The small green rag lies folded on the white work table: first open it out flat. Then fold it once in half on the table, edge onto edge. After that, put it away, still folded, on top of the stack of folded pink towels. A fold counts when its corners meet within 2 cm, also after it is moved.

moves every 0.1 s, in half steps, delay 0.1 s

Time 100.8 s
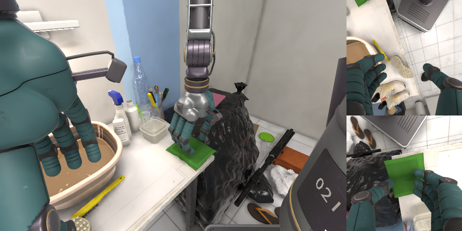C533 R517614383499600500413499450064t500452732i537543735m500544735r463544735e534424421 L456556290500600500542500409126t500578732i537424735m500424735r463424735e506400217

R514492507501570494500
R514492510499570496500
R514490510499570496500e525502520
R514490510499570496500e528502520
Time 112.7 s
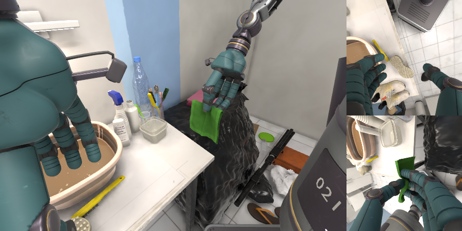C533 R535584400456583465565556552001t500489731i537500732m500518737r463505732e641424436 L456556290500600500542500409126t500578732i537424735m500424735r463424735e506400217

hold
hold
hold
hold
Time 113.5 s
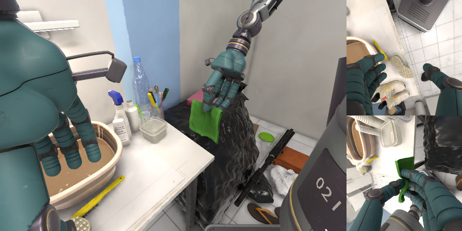C533 R535584400456583465565556552001t500489731i537500732m500518737r463505732e641424436 L456556290500600500542500409126t500578732i537424735m500424735r463424735e506400217

hold
hold
hold
hold
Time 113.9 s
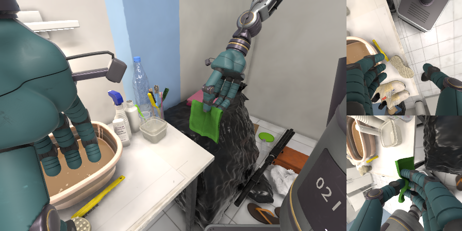C533 R535584400456583465565556552001t500489731i537500732m500518737r463505732e641424436 L456556290500600500542500409126t500578732i537424735m500424735r463424735e506400217

hold
hold
hold
R506496506500502500500
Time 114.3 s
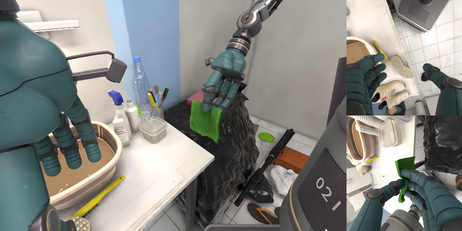C533 R535584400456583465565556552001t500489731i537500732m500518737r463505732e641424436 L456556290500600500542500409126t500578732i537424735m500424735r463424735e506400217

R510496515502506499500
R517496530502508496500
R524496540502512496500
R530496552504516495500
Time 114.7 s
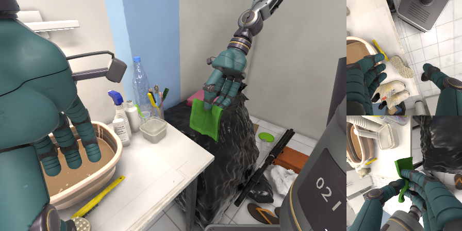C533 R537584404456584468568554550001t500489731i537500732m500518737r463505732e642422435 L456556290500600500542500409126t500578732i537424735m500424735r463424735e506400217

R535496563504518495500
R536496572504520495500
R538498576503522493500e509480485
R536498580504524492500e501480487
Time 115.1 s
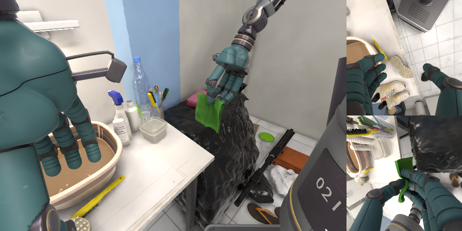C533 R544584418456586475576551541001t500489731i537500732m500518737r463505732e647419431 L456556290500600500542500409126t500578732i537424735m500424735r463424735e506400217

R533498583506524494500e498482489
R529498588504526495500e498490494
R527500592504528495500e496494498
R522500596502530496500
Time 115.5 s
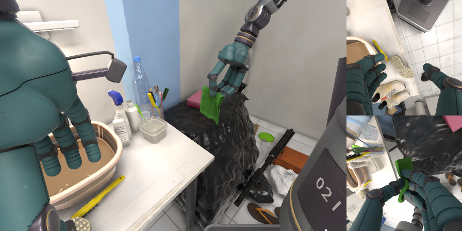C533 R551584439456589486585546526001t500489731i537500732m500518737r463505732e649416428 L456556290500600500542500409126t500578732i537424735m500424735r463424735e506400217

R522500598502530496500e498504504
R520500599502532496500e493504507
R518500601504532495500e485502510
R518500601504532495500
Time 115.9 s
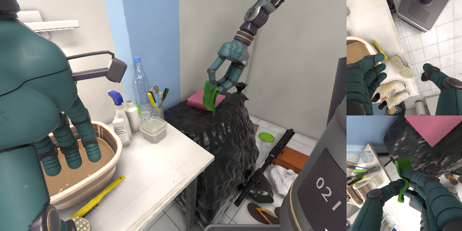C533 R554585457456590494589544509001t500489731i537500732m500518737r463505732e650417428 L456556290500600500542500409126t500578732i537424735m500424735r463424735e506400217

R518498601504530495500e482506512
R517500594502530496500
R510500589503528498500
R503500582503526498500
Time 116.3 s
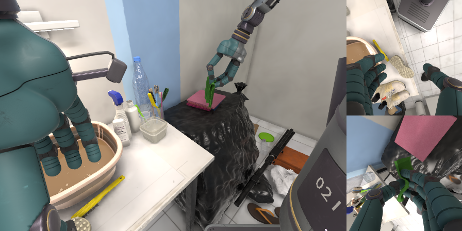C533 R557586478458591503590542490001t500489731i537500732m500518737r463505732e648420430 L456556290500600500542500409126t500578732i537424735m500424735r463424735e506400217

R497500576504524499500e476514518
R491502566504522502500
R487502561504520502500
R482500557505518504500
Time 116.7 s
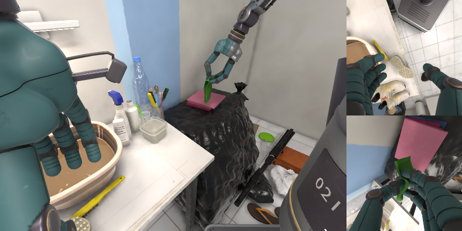C533 R556587493458590510587543476001t500489731i537500732m500518737r463505732e646424433 L456556290500600500542500409126t500578732i537424735m500424735r463424735e506400217

R480500556505518504500e480522520
R481504555505518504500e480524520
R481502558505516504500
R482502557504516502500
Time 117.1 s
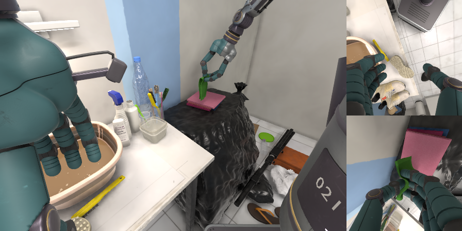C533 R552588506458589516582546466001t500489731i537500732m500518737r463505732e643428437 L456556290500600500542500409126t500578732i537424735m500424735r463424735e506400217

R481500555504518502500e470520520
R481502555505518504500e470520520
R482502557505518504500e464516519
R481500555505518504500e460514519
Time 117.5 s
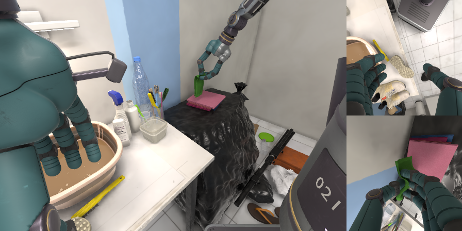C533 R547589520457587523576549456001t500489731i537500732m500518737r463505732e637434442 L456556290500600500542500409126t500578732i537424735m500424735r463424735e506400217

R482500550504516502500e462516518
R485500543504514502500e468518516
R488500537506512501500e470512513
R495498525506508501500e473506510
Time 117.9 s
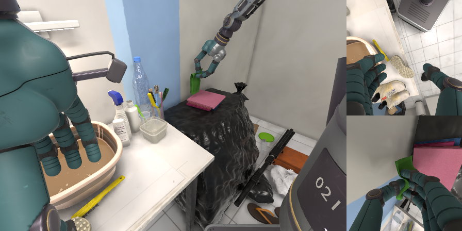C533 R544590529458586528571550450001t500489731i537500732m500518737r463505732e633436444 L456556290500600500542500409126t500578732i537424735m500424735r463424735e506400216

R494496513503506501500
R499496506
hold
hold
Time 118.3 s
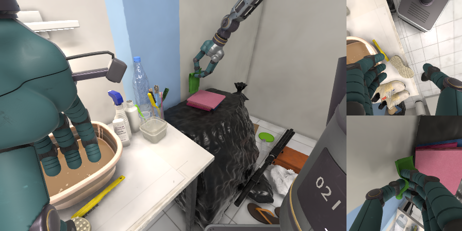C533 R543591532459586530569551448001t500489731i537500732m500518737r463505732e629437445 L456556290500600500542500409126t500578732i537424735m500424735r463424735e506400216

hold
hold
hold
hold
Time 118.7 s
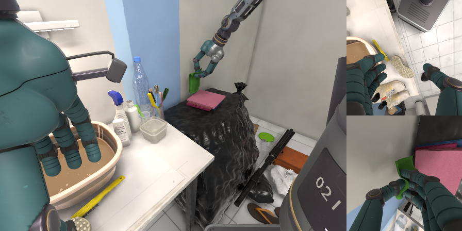C533 R543591532459586531569551448001t500489731i537500732m500518737r463505732e629437445 L456556290500600500542500409126t500578732i537424735m500424735r463424735e506400216

hold
hold
hold
hold
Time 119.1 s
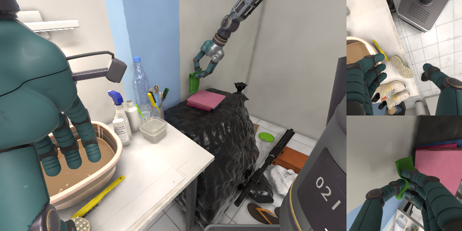C533 R543591532459586531569551448001t500489731i537500732m500518737r463505732e629436445 L456556290500600500542500409126t500578732i537424735m500424735r463424735e506400216

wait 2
R507502493502500503500
R511512488
R520526480504500507500
R521534477505500508500
R530540473505500508500
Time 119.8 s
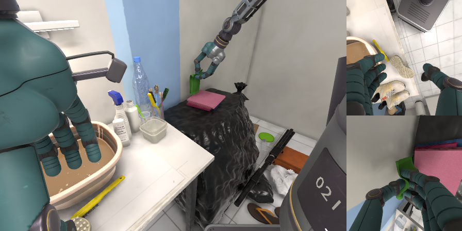C533 R544593531457585532568553449001t500489731i537500732m500518737r463505732e632438445 L456556290500600500542500409126t500578732i537424735m500424735r463424735e506400216

R527538472505500508500
R533538474507500507500
R535538472507500510500
R537540473507500510500
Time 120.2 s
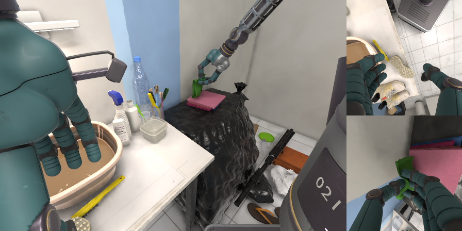C533 R549602526453581536565559452001t500489731i537500732m500518737r463505732e640445444 L456556290500600500542500409126t500578732i537424735m500424735r463424735e506400216

R537540473507500510500
R532538472507500510500
R535536472505500508500
R533530474505500508500
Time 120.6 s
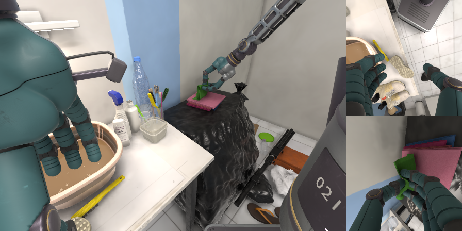C533 R556611521448576539561565455001t500489731i537500732m500518737r463505732e652456442 L456556290500600500542500409126t500578732i537424735m500424735r463424735e506400216

R530524476505500508500
R526520478504500507500e555556471
R525520479503500505500 Le496506501
R523520480502500506500
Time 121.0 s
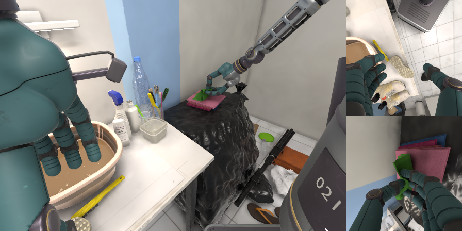C533 R562617517445572542558570457001t500489731i537500732m500518737r463505732e663466437 L456556290500600500542500409126t500578732i537424735m500424735r463424735e506400216

R525514484504500507500e535540480
R527522480503500505500e513528491
R523518480504500507500e505514497
R518518481e502512499
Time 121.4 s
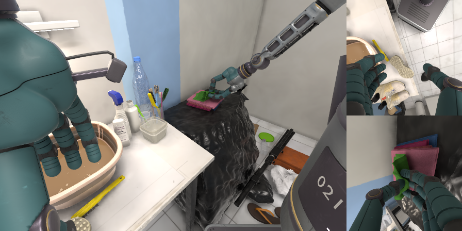C533 R567621513442569544555573459001t500489731i537500732m500518737r463505732e670473433 L456556290500600500542500409126t500578732i537424735m500424735r463424735e505400216

R513508487502500503500e502510499
Re499504503
R505498497
hold
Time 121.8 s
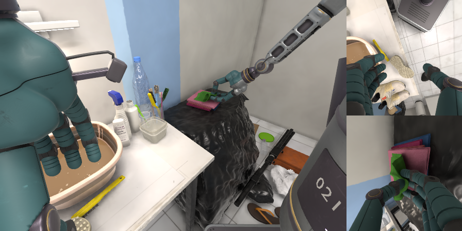C533 R570624511440566545553575460001t500489731i537500732m500518737r463505732e671474432 L456556290500600500542500409126t500578732i537424735m500424735r463424735e505401216

hold
hold
hold
hold
hold
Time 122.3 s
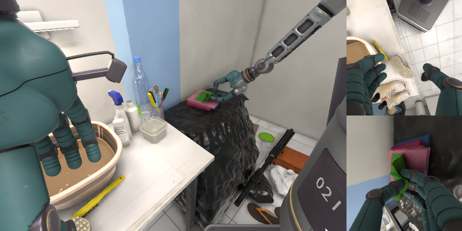C533 R570624511440567545553574460001t500489731i537500732m500518737r463505732e671474432 L456556290500600500542500409126t500578732i537424735m500424735r463424735e505401216

Ri500501500
Rt500502498i500505501m500492497r500504501
Rt500495500i500513502m500497498r500510502
Rt500491501i500517502m500500498r500512502
Rt500491501m500501498r500510501
Rt500492501m500502499
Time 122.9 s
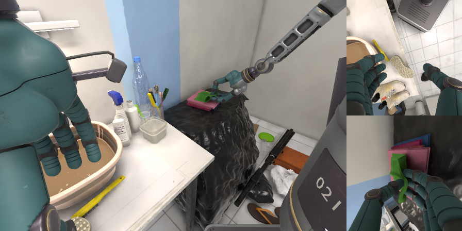C533 R570624511440567545553574460004t500485731i537511734m500517735r463513734e671474432 L456556290500600500542500409126t500578732i537424735m500424735r463424735e505401216

Rt500497500
hold
Rt500498500i500503500m500503500r500503500
R499494498t500498500m500502500
R497492499t500497500i500504500m500503500r500503500e484490513
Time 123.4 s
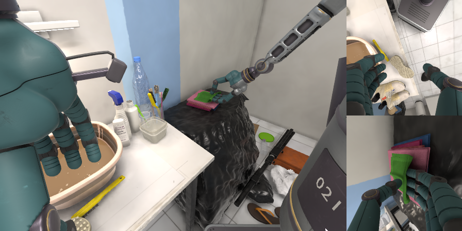C533 R570624511440567545553574460013t500478732i537519734m500519734r463519734e671474432 L456556290500600500542500409126t500578732i537424735m500424735r463424735e505401216

R498492501t500497500i500503500m500503500r500503500e475484516 Le498502504
R499492503t500497500i500503500m500503500r500503500e477482515
R499496498t500496500i500504500m500504500r500504500e480490513
R498488501i500503500e480486513
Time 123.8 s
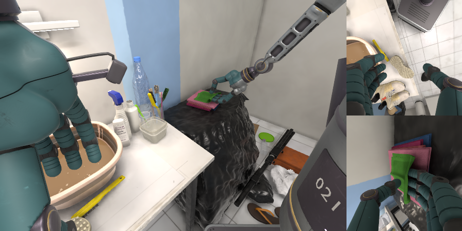C533 R569624511440567545553575460020t500475732i537523735m500523734r463523734e668472434 L456557290500600500542500409126t500578732i537424735m500424735r463424735e505401216

R498488501t500496500i500504500m500504500r500504500e477486515
R498494501e476488514 Le497506502
R498494501e474488515
R498492501e477490513
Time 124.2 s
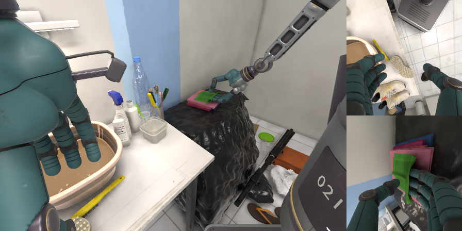C533 R568622512440567545553575460028t500471732i537527735m500527734r463527734e664468437 L456556290500600500542500409126t500578732i537424735m500424735r463424735e505400216

Re477486513
R500490500
R503494498e479490512
R509496492e476484511
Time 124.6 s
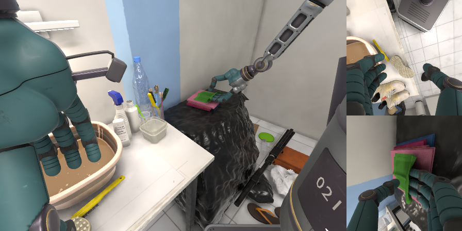C533 R568621512440567545553575460029t500470732i537527735m500527734r463527734e659465439 L456556290500600500542500409126t500578732i537424735m500424735r463424735e505400216

R517496486e474484512
R523496480e478482510
R529492479e473474510
R530494476e473478510
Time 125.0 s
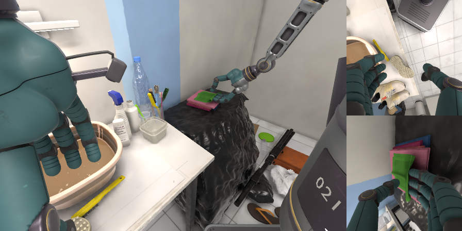C533 R572621509440566545553575460029t500470732i537527735m500527734r463527734e656461441 L456556290500600500542500409126t500578732i537424735m500424735r463424735e505400216

R528490477e469472511
R527478480e468464509
R527466480e468456506
R526452481499500498500e460440505
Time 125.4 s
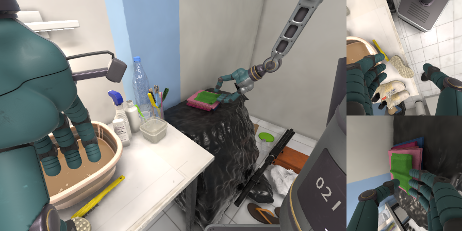C533 R577619505440566545553575460029t500470732i537527735m500527734r463527734e650455442 L456556290500600500542500409126t500578732i537424735m500424735r463424735e505401216

R526436481498500497500e447424504
R520426482496498493500e427408502
R519416485490498488500e422390491
R514406488487498484500e431380476
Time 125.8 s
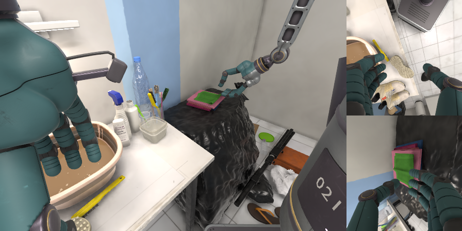C533 R582604501443570543556571458029t500470732i537528735m500527734r463527734e636434442 L456556290500600500542500409126t500578732i537424735m500424735r463424735e505400216

R515402490485500481500e443378461
R512406490485498481500
R510424493488498486500
R507448496492498491500
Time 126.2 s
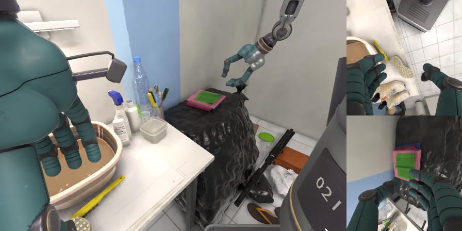C533 R585588499452579537563561452029t500470732i537528735m500527734r463527734e628415435 L456556290500600500542500409126t500578732i537424735m500424735r463424735e505401216

R505476497
hold
R501498497
R501496497500500500500
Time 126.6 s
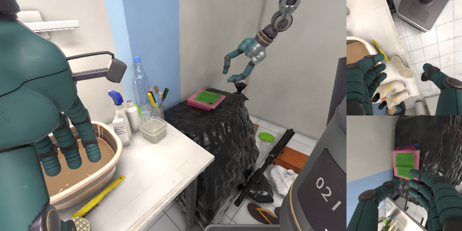C533 R586584499454582535565557451029t500470732i537528735m500527734r463527734e624408431 L456556290500600500542500409126t500578732i537424735m500424735r463424735e505401216

hold
hold
hold
hold
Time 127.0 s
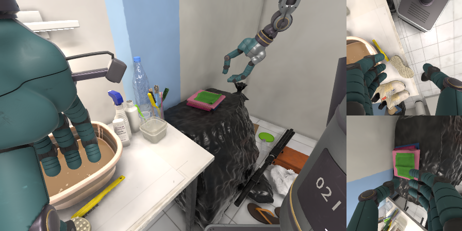C533 R586584499454582535566557451029t500470732i537528735m500527734r463527734e624407431 L456556290500600500542500409126t500578732i537424735m500424735r463424735e505401216

hold
hold
hold
hold
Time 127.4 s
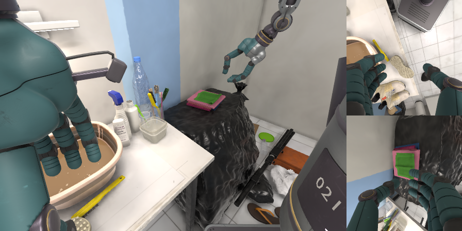C533 R586584499454582535565557451029t500470732i537528735m500527734r463527734e624407431 L456556290500600500542500409126t500578732i537424735m500424735r463424735e505401216

hold
hold
hold
hold
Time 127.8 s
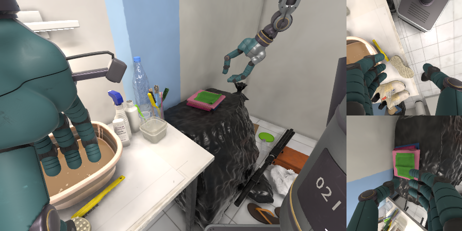C533 R586584499454582535565557451029t500470732i537528735m500527734r463527734e624407431 L456556290500600500542500409126t500578732i537424735m500424735r463424735e505401216

done
